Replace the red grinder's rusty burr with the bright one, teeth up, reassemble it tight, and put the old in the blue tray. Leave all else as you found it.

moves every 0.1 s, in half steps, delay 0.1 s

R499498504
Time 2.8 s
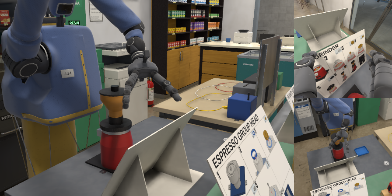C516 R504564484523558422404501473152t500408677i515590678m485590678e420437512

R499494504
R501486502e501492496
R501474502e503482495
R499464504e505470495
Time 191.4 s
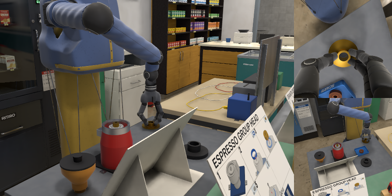C516 R505635616500600500593500537028t500474676i515525678m485525678e452498538

R487432465
R477426440e435440466
R470430419500498500500e414438458
R467436408e405448460
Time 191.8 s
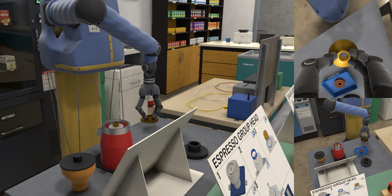C516 R503622608500600500593500537028t500474676i515525678m485525678e444487533

R464440403499498502500e400454463
R466440404e397454466
R466440404500498500500e396456472
R466438404e400458479
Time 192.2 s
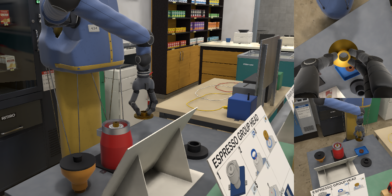C516 R494608585500600500592500539028t500474676i515525678m485525678e416474523

R464438403498498501500e401462482
R464440405e408466488
R465440406499498502500e408468489
R464442403e414470495
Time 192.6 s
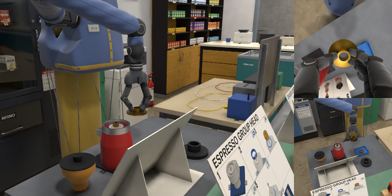C516 R486596563500600500592500540028t500474676i515525678m485525678e395465520

R463448399498498499500e416478498
R463456399498498499500e421486499
R462466396e430494500
R460476394498498501500e440500500
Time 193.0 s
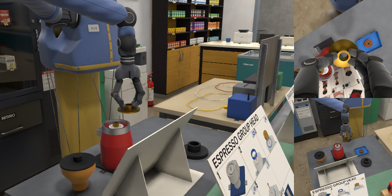C516 R478586541500600501591499541028t500474676i515525678m485525678e377462520

R463484401e446502500
R468492413e461506500
R477502440e480512499
R486508467e492514498
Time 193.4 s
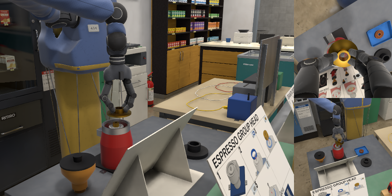C516 R470585519500600500591500542028t500474676i515525678m485525678e368462520

R495504488498498499500e498508499
Rt500542477i500464483m500466484e500502500
hold
hold
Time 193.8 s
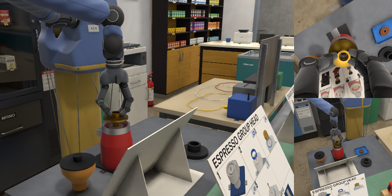C516 R469586516500600500590500543028t500474676i515525678m485525678e367463520

hold
R501508502
R499520502500502500500
R499520504500508500500
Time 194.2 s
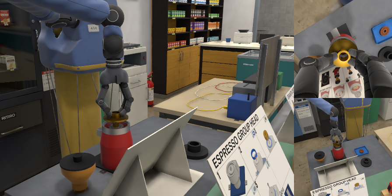C516 R469587516500600500590500543028t500474676i515525678m485525678e368463520

R501510504500516500500
R501502504500526500500
R499502504500534500500
R499504504500540500500e501512498
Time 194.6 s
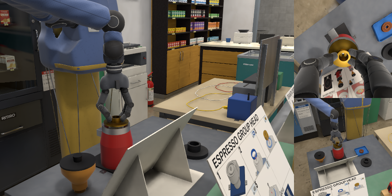C516 R469592516500600500595500532028t500474676i515525678m485525678e368466519

R499504502500544500500
R501502502498546499500
R501504504498546501500
R501504504499546502500e505512497
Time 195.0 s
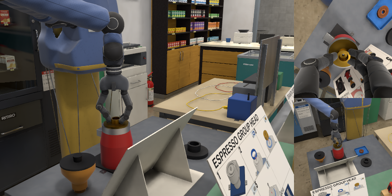C516 R469593516501600500600499496028t500473676i515524677m485524677e368469518

R501506504500544500500
R501506504499538502500
R501504504499530502500i500466485m500467485
R501502504498518501500
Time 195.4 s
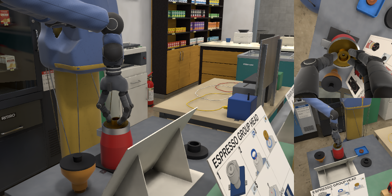C516 R469593516500600501594500467028t500473676i515524677m485524677e367471518

hold
hold
R501498504498484499500e504496501
R501494504498466499500
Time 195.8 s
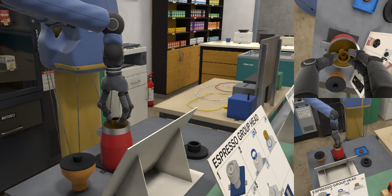C516 R469593516500600500593500463028t500473676i515524677m485524677e367471518

R501486504499444502500
R501478504499428502500e510482503
R501472504498422499500e501476504
R499470504498426499500e501478504
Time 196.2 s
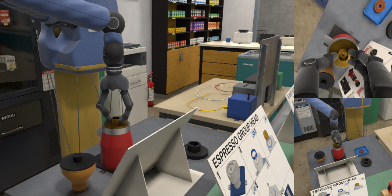C516 R469592516500600501600500500028t500474676i515525678m485524677e368468519

R499470502500446500500e499480504
R501474502500466500500
R502482501500484500500
hold
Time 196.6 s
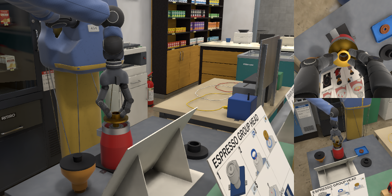C516 R469587516500600500591500541028t500474676i515525678m485524677e368463520

hold
hold
hold
R499506504
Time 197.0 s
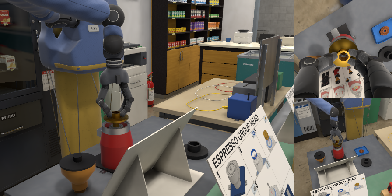C516 R469587516500600500591500542028t500474676i515525678m485524677e368463520

R499518502
R499518502500506500500
R499510502500514500500
R498502506
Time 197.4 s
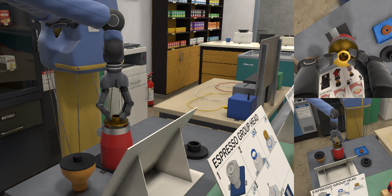C516 R469591516500600500592500540028t500474676i515525678m485524677e368465519

R498500508
hold
R496496501
R497496497
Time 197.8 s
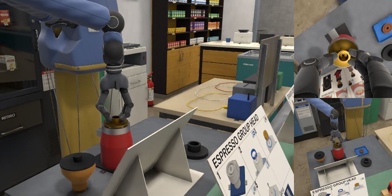C516 R468592516500600500593500537028t500474676i515525678m485524677e368466519

R501496496
R506494502
R507494506
R504496507
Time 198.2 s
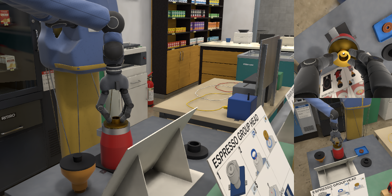C516 R469592516500600500593500537028t500474676i515525678m485524677e369467519

R500496508498506499500
R498498506498536499500e496506499
R497500503500564500500
R498500501500564500500
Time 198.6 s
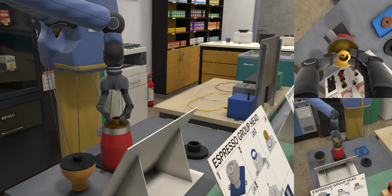C516 R469593516500600500599500512028t500474676i515524677m485524677e368468519

R498504501500554500500
R499504502500548500500e501512498
R499504502499544502500
R501504502499538502500
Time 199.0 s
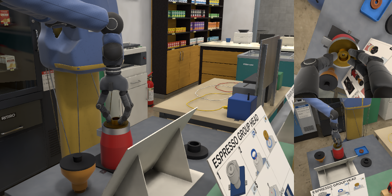C516 R469593516501600500597499475028t500473676i515524677m485524677e367470518

R501504502499530502500
R501502504499518502500
hold
hold
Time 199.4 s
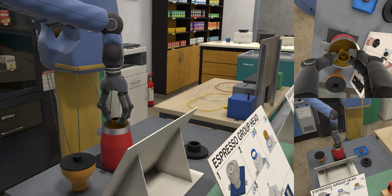C516 R469593516501600500592499461028t500473676i515524677m485524677e366471518

R501498504499484504500
R501492502499464504500e510488501
R501486504499442502500e510482503
R501476504498428499500e505480503
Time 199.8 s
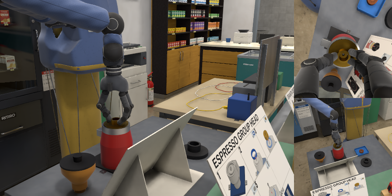C516 R469593516500600501599500485028t500474676i515524677m485524677e368469519

R499470504498422499500e501478504
R499468502500426500500e505482503
R501472502500446500500e503484503
R503476503500466500500
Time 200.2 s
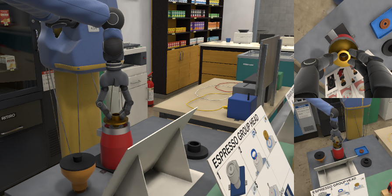C516 R469588516500600500593500536028t500474676i515525677m485524677e367464519

R501484504499484502500
hold
R501494502500500500500
hold
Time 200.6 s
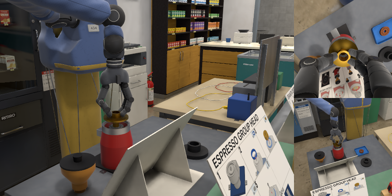C516 R469587516500600500590500543028t500474676i515525677m485524677e368463520

R499492504
hold
hold
hold
R499508502
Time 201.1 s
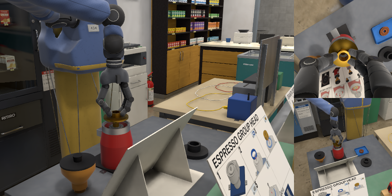C516 R469586516500600500590500543028t500474676i515525677m485524677e368463520

R498520499
R498520501500508500500
R499508502498514499500
R498502501498510499500
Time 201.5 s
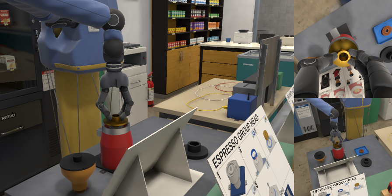C516 R469590516500600500591500540028t500474676i515525677m485524677e368466519

R496500501
R500498500
R506496502
R507496506
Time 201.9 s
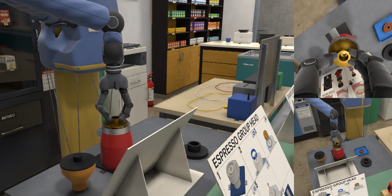C516 R469592515500600500593500536028t500474676i515525677m485524677e368467519

R504496509
R499494510
R494494509
R493494504
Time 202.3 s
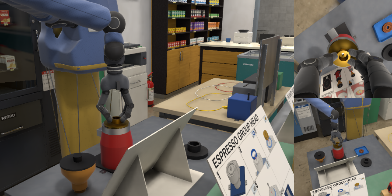C516 R469592516500600500593500536028t500474676i515525677m485524677e369467519

R494496498500506500500
R498498499500534500500e498504499
R503500503500564500500
R503500503500566500500
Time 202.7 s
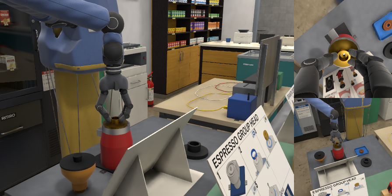C516 R468593516500600500598500520028t500474676i515525678m485524677e368468519

R501502502500554500500
R501502504500546500500t500542478m500466484e501512498
R499500504500544500500
R499496504500538500500
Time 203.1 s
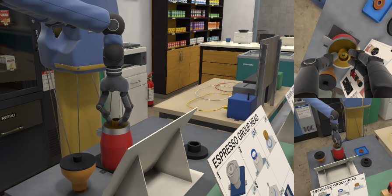C516 R469594516500600500598500479028t500474676i515525677m485524677e368470518

R499496504500528500500
R499496504500516500500
hold
hold
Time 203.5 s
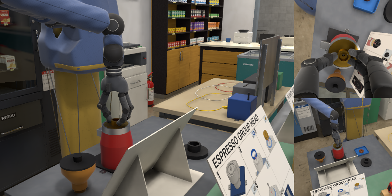C516 R469594516500600500592500461028t500474676i515525677m485524677e367472518

R499498502t500533485i500473489m500474489
R499496502t500512496i500490497m500491497
Rt500499500i500501500m500501500
R499494502t500498500i500502500m500502500
Rt500497500i500503500m500503500
R501494504t500497500i500503500m500503500
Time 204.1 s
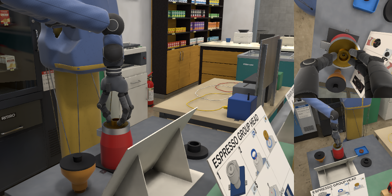C516 R469594516500600500592500462034t500471676i515528678m485527678e367472518

R501494504t500493500i500507500m500508500
R501494504t500495500
Ri500504500m500505500
R499496502t500499500
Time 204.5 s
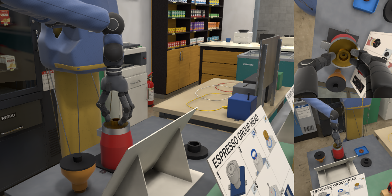C516 R469593516500600500592500462046t500465676i515534678m485534678e367471518

R499496502
hold
R501492504t500495500i500505500m500504500
R501476504500494500500t500488500i500512500m500512500e501486502
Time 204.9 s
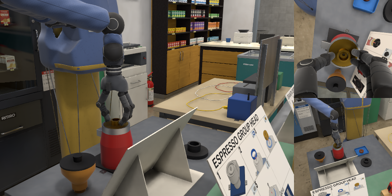C516 R469593516500600500592500462048t500464676i515535678m485535678e367471518

R505460503500480500500
R528450510500450500500
R554454517500422500500t500497500
R579468523500406500500e581466505
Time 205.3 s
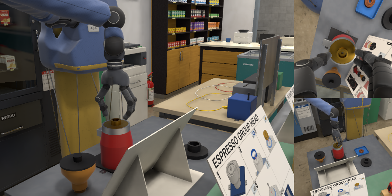C516 R473585518500600500599500488070t500453676i515546678m485546678e372465519

R594484528499404502500e599468508
R602490530498402499500e605474512
R601492532500402500500e605476516
R602490530501402498500e606480521
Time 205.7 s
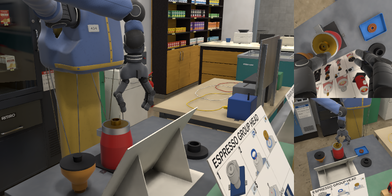C516 R490582522499600500587500550071t500452676i515546678m485546678e389459521

R604492530501402498500e605482524
R604492530499402498500e606480531
R604492530499404498500e607482535
R601494532501404498500e603482540
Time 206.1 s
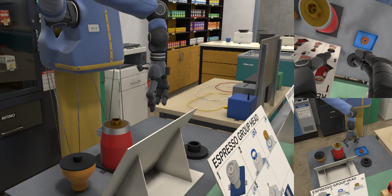C516 R516581529499600500521500598071t500452676i515546678m485546678e419452529

R596500528499402498500
R588516526499402498500
R574538524499402498500
R559562520501402498500e581520537
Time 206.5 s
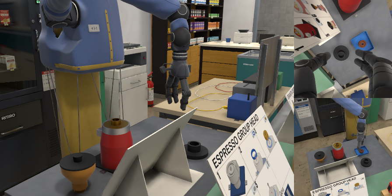C516 R537584534499600500449499586071t500452676i515546678m485546678e440451539

R548580515501402498500e577528535
R540590513499404498500e572538532
R536596514499404498500e570542533
R530594512499408496500
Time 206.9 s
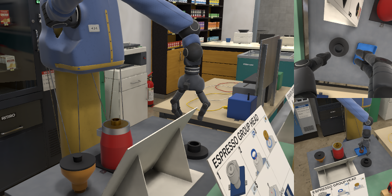C516 R546599537499600500407499538071t500452676i515546678m485546678e453455545

R524586511501414496500
R515568506501434498500e536550514
R507544504499456498500e516546500
R499522502499480498500e503530495
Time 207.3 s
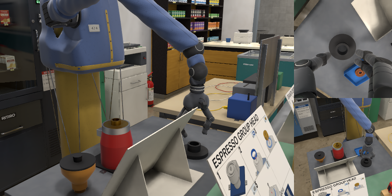C516 R552619539499600501404499473071t500452676i515546678m485546678e465465551

Re501518496
hold
hold
hold
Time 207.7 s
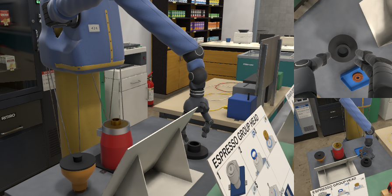C516 R552621539500600500405500468071t500452676i515546678m485546678e465466550

hold
hold
R499496502500498500500
R499506502e503522497
R501524502e501546490
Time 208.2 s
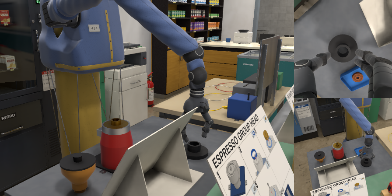C516 R552621539500600500406500467071t500452676i515546678m485546678e464467550

R501538502e498564485
R499542502e496568484
R499536502e499560489
R501524504e496548491
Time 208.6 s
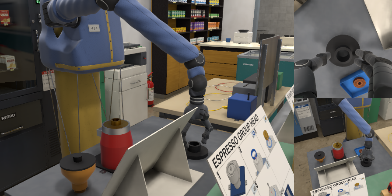C516 R553630538500600501406500467071t500452676i515546678m485546678e463476547

R499512504e499532496
Re504518501
R499498502
hold
hold
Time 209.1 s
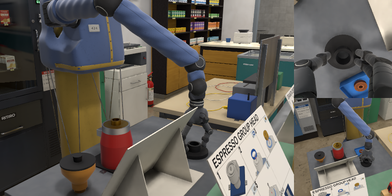C516 R553632539500600500406500467071t500452676i515546678m485546678e462482546

hold
Rt500505500i500495500m500495500e499514498
hold
Rt500505500i500495500m500495500e495522495
Rt500505500i500495500m500495500e497526495
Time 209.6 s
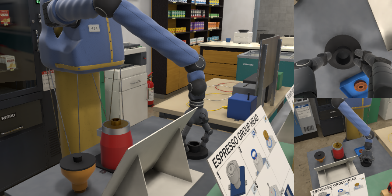C516 R552632538500600500406500467065t500456676i515543678m485543678e462483545

Rt500505500i500495500m500495500e497524495
Rt500505500i500495500m500495500e499522498
Rt500505500i500495500m500495500e495526495
Rt500501500i500495500m500495500e495524495
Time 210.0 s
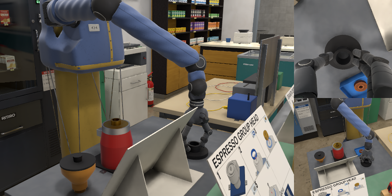C516 R553633539500600500406500467053t500462676i515537678m485537678e460487543

Rt500499500i500495500m500495500e497520495
Rt500509498i500494499m500494499e499524498
Rt500528492i500482495m500483495
Rt500543482i500470489m500471490e501522498
